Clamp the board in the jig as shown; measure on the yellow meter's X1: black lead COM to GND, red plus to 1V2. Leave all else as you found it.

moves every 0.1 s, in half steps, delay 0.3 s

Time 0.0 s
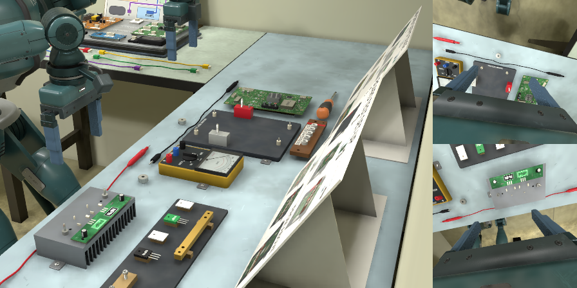C527 R436617468501600500462501408110e366573440 L478608581500600500537500593110e457565652

hold
B502502496
B506509485
B512517471
B518524460
B522528452
B523529449
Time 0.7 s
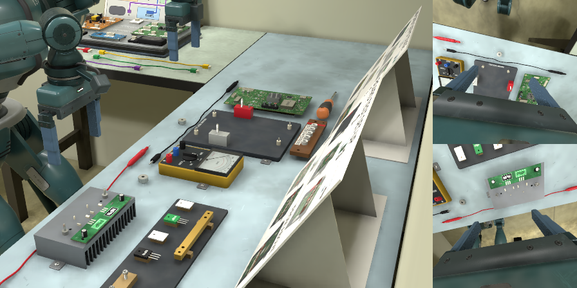C527 R434617467501600500458501409110e364573442 L482608578500600500541500591110e464565650

B522528450
B520524457
B515519467
B508511480
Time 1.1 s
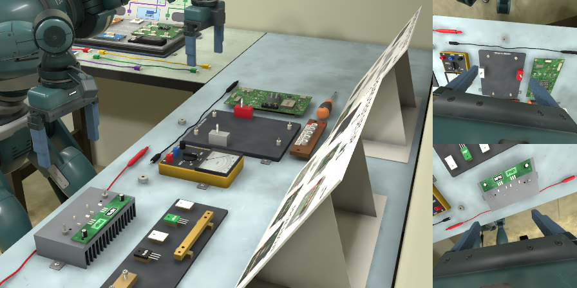C527 R432617463501600500445501417110e359573450 L495608567500600500554500584110e488565640

hold
hold
hold
hold
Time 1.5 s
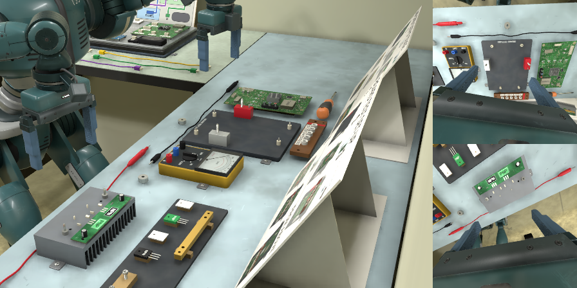C527 R431617462501600500439500421110e357573453 L501608561500600500560500580110e499565634

hold
hold
L513500515500496500460
L530502535500492500460
L549506556500488500460
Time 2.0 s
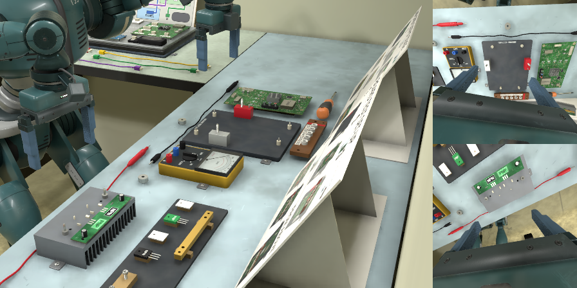C527 R430617462501600500439501421110e357573453 L500608561500600500560500580110e498565635

L561512569500486500462
L570518579500486500500
L572524585500488500500e481522563
L574534587500488500500
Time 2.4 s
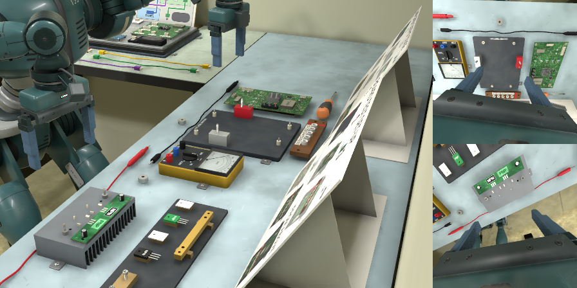C527 R430617462501600500439501421110e357573453 L510610572500600500553500585080e497569644

L572542585502486498500
L568554579502486498500
L561564571500486500500
L551572558500488500500
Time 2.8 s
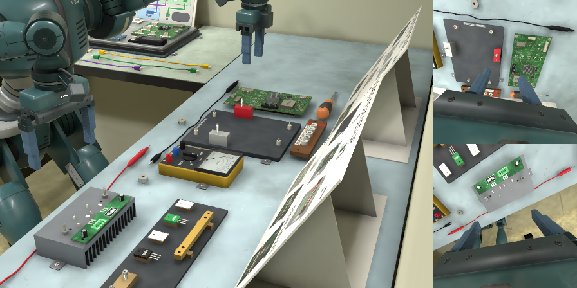C527 R430617462501600500439501421110e357573453 L525617590500600500544500590060e493575657

L536572542500490498500
L521558525500492498500
L511540514500494500500
L504520504
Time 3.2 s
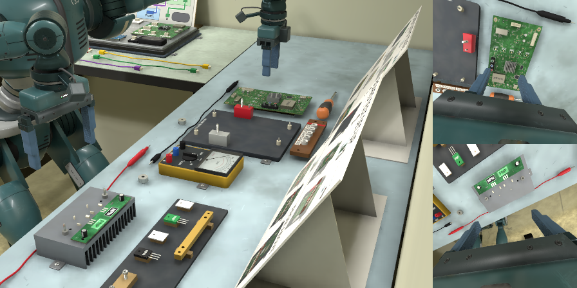C527 R431617462501600500439501421110e357573453 L536632603500600500536500593060e490581662

hold
hold
L500498500
hold
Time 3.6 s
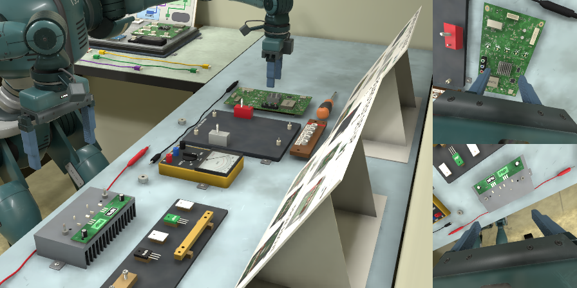C527 R430617462501600500439501421110e357573453 L538637605500600500533500594060e490582663

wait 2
L502516500e502494496
L502534498
L500542498
L500544500
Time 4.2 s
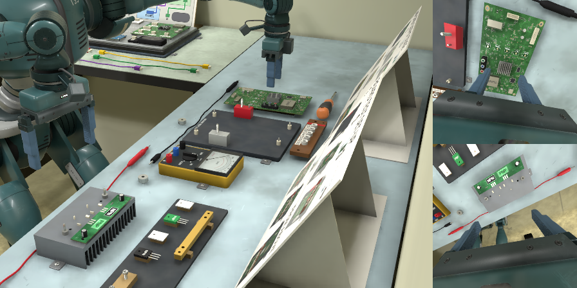C527 R430617462501600500439501421110e357573453 L538638605500600500533500594060e490582663

L500540500
L500530500
L500516500
L500506500
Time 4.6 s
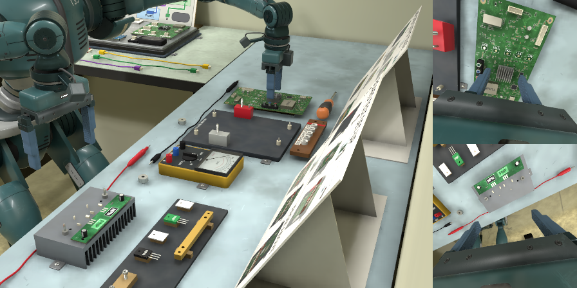C527 R430617462501600500439501421110e357573453 L538647605500600500533500594060e491583662

hold
hold
L500500500500502500460
L500498500500502500460
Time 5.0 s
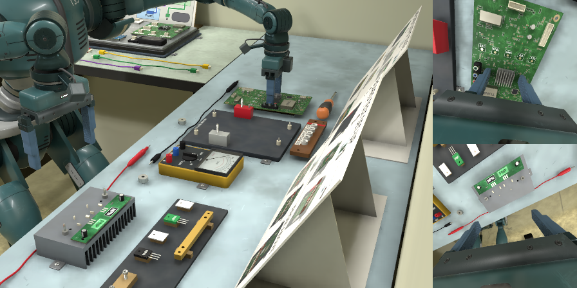C527 R430617462501600500439501421110e357573453 L538650605500600500533500594060e491584662

L500500500500500500460
L500500500500498500460
L500500500500500500462
hold
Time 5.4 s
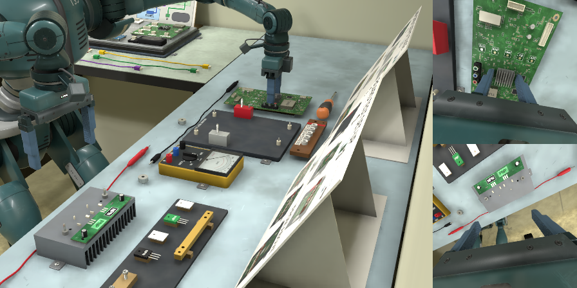C527 R430617462501600500439501421110e357573453 L538650605500600500534500594038e491584662

L500496500
L500480500
L500460500
L500446498
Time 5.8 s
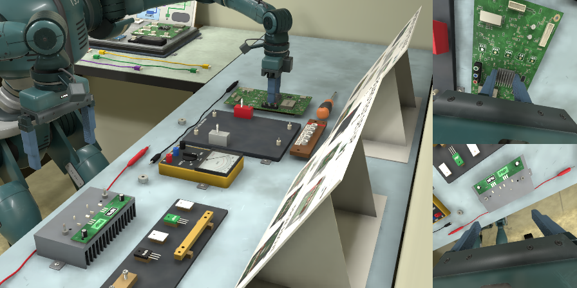C527 R431617462501600500439501421110e357573453 L538649605500600500534500594034e491584662

L498438494
L493430482
L487426467
L480432449502502500500
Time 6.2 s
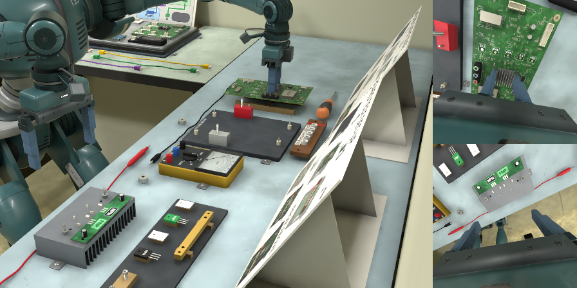C527 R431617462501600500439500421110e357573453 L538639604500600500534500594034e490582662

L473442435e518472461
L469456425e520470453
L466470419e520476449
L466486415e520484445
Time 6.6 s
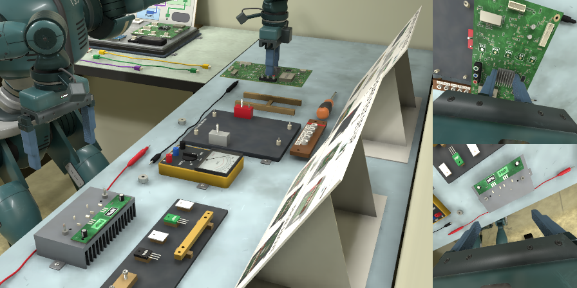C527 R431617462501600500439500421110e357573453 L534625594500600500535500594034e493577656

L466498415498502500500e519486441
L464514415
L466526419500502500500
L471542427500502500500
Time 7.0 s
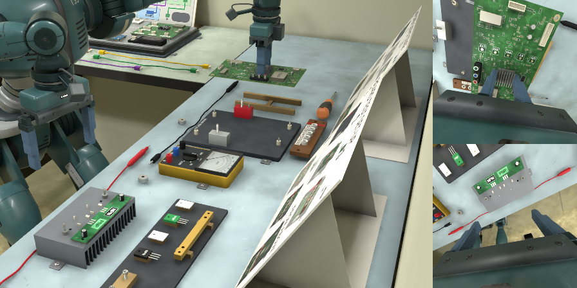C527 R431617462501600500439500421110e357573453 L527621576500600500535500594034e497573644

L475554439
L482556459
L491552478498502500500
L496546492
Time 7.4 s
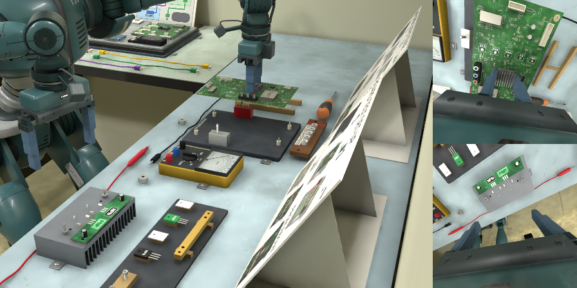C527 R430617462501600500439500421110e357573453 L520629560500600501536499593034e501575632

L498540498e502510496
L500532498e500506500
L500526498e500506500
L500516502
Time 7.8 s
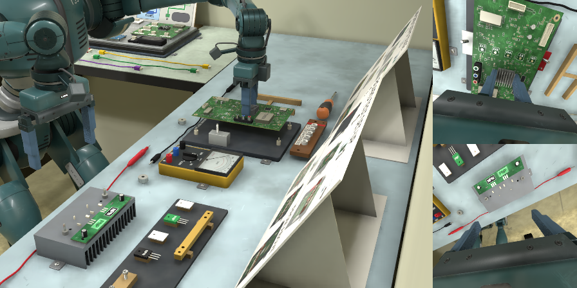C527 R431617462501600500439500421110e357573453 L519640557500600500537500593034e501578629

L500504500
hold
hold
hold
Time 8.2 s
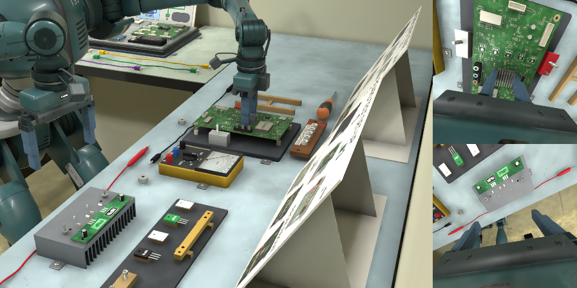C527 R430617462501600500439501421110e357573453 L519644557500600500537500593034e502580629

L500500500
L500504500
L500508500
L500510500
L500510500
L500510500
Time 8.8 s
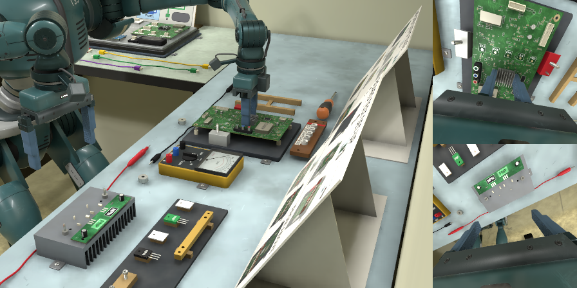C527 R431617462501600500439501421110e357573453 L519645557500600500537500593034e502580629

L500508500
L500508500
L500508500
L500510500
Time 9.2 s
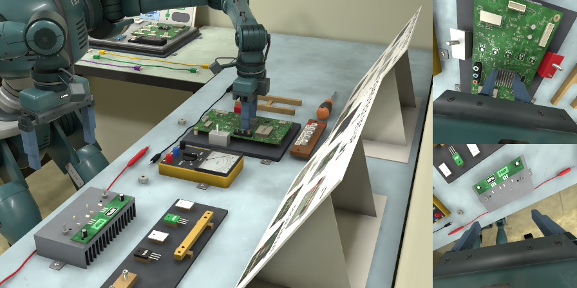C527 R431617462501600500439500421110e357573453 L519647557500600500537500593034e502581629

L500508500
L500500500
hold
hold
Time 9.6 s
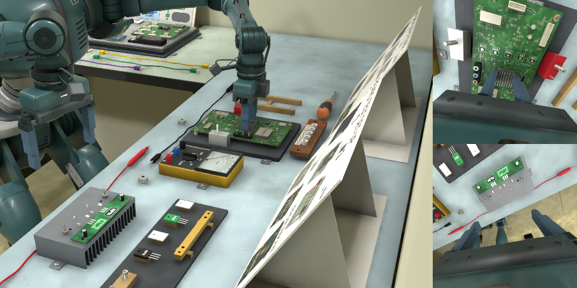C527 R430617462501600500439501421110e357573453 L519648557500600500537500593034e502581629

hold
hold
hold
L500500500500500500517
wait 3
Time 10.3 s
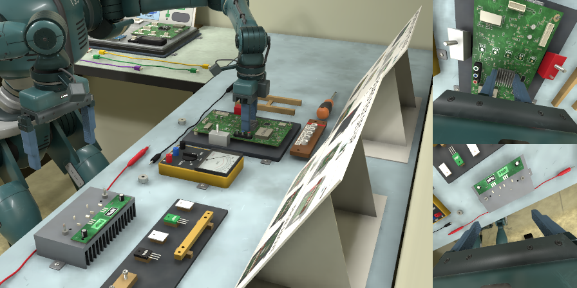C527 R430617462501600500439501421110e357573453 L519648557500600500537500593034e502581629

hold
hold
L500480500500500500514
L498460500500502500500
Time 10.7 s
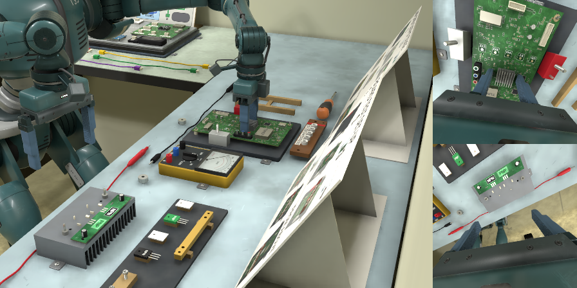C527 R430617462501600500439501421110e357573453 L519648557500600500537500593051e502581629

L496452500500518500500
L494456500500538500500
L504462496500556500500
L514468493500566500500
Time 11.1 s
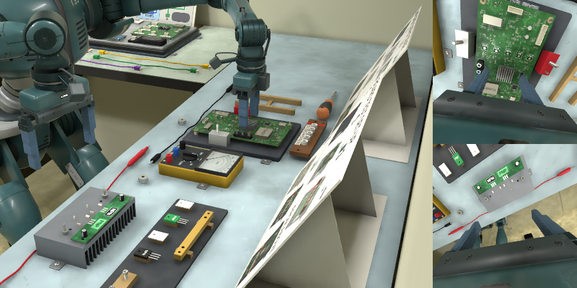C527 R430617462501600500439501421110e357573453 L518641557500600500542500591065e501579630

L530476489502572500500e501490478
L545482484500574500500e501488472
L561490481500574500500
L573498481500572500500
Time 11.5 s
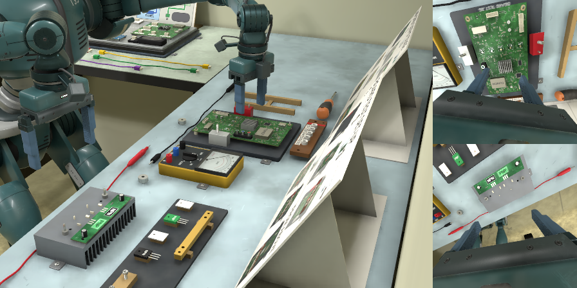C527 R430617462501600500439500421110e357573453 L521634556500600500579500562065e501577628

L581508476500572500500
L587516476500572498500
L587522478500568498500
L579524481500558498500
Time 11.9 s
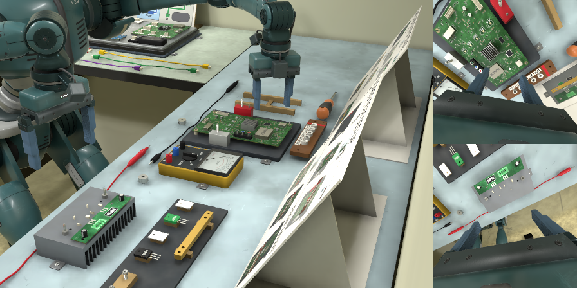C527 R430617462501600500439500421110e357573453 L537633551499600500599501512065e502578617

L557522485500542498500
L538516490500528498500
L520508495498514498500
L508502498
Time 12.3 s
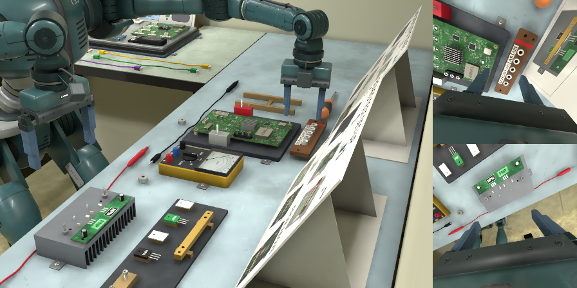C527 R431617462501600500439500421110e357573453 L552637547499600501595501470065e499583600

L502500500500500498500
hold
hold
hold
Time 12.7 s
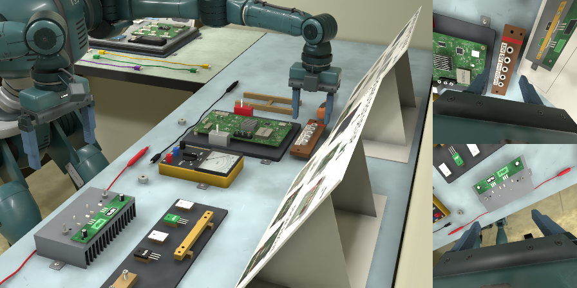C527 R430617462501600500439500421110e357573453 L555638547500600500593500464065e498584596

L500516500500500500497
L500532500
L500544500
L500544500
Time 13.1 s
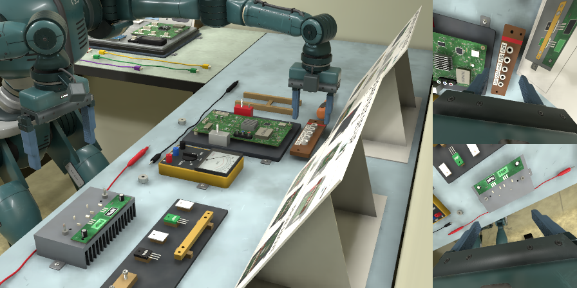C527 R430617462501600500439501421110e357573453 L555640547500600500593500464061e498584596

L498540500
L500530500
L500516502
L500506500
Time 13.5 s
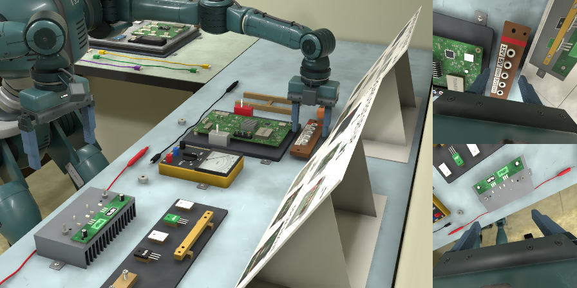C527 R430617462501600500439501421110e357573453 L555649547500600500593500464062e498589596

L500500500
hold
L500500500502502500460
L500500500500502500460
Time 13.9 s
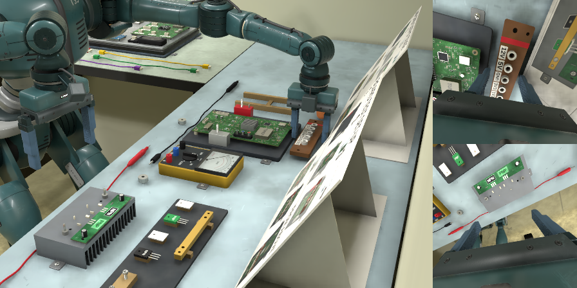C527 R430617462501600500439501421110e357573453 L555651547500600500593500464062e498590596

L500500500500500500460
L500500502500498500460
L500500500500500500490
L500500500500500500490
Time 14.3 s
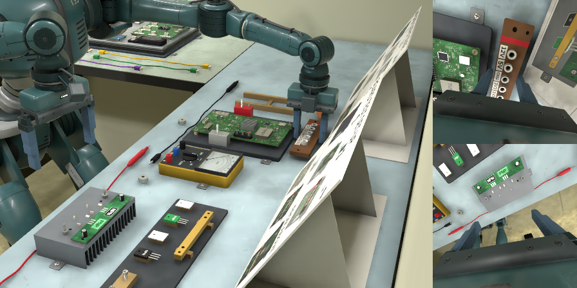C527 R430617462501600500439501421110e357573453 L555651547500600500593500463046e498590595

L500496500500500500490
L500480500
L500458500
Re500502500 L500444500e502466504
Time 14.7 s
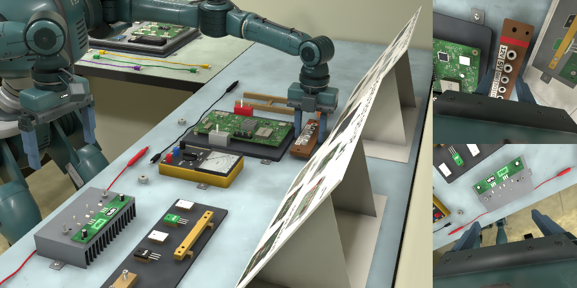C527 R431617462501600500439501421110e357573453 L555651547500600500593500463045e498590596

L496440500
L474440507
L451444514
L429452523
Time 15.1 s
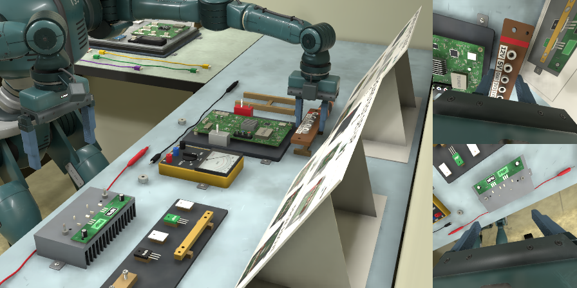C527 R430617462501600500439500421110e357573453 L554640547500600500593500463045e498584597

L411462526e508472594
L401474528e504474582
L399484530
L397496531
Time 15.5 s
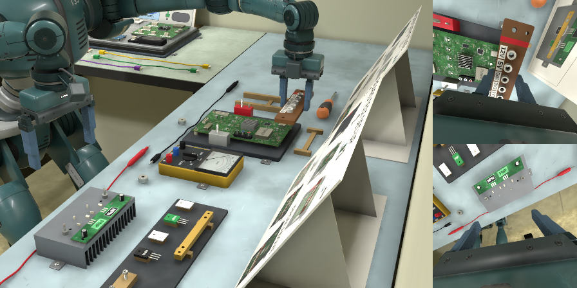C527 R431617462501600500439501421110e357573453 L540630551501600500593499463045e502577615

L399506528
L411518526
L429530521
L456536512
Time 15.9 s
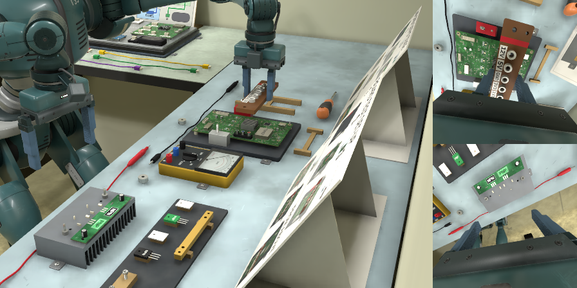C527 R430617462501600500439501421110e357573453 L519629557501600500593499463045e501576630

L480534505
L494522500
hold
hold
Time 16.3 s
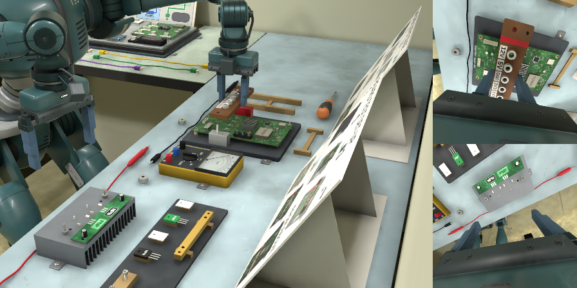C527 R430617462501600500439501421110e357573453 L508635560500600500593500463045e501579634

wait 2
L502500500e500494498
L502504500e500496498
L502508498
L502510500
